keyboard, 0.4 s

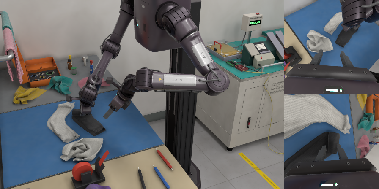R -321 906 1396, -32 78 54, -16 -60 78, 37. L -151 780 1185, -54 81 20, 35 0 94, 59. Base. Camera 1744, 0 50 86, 100 1 0

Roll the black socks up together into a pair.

R> a1 r30 w6 k16 l3 z15
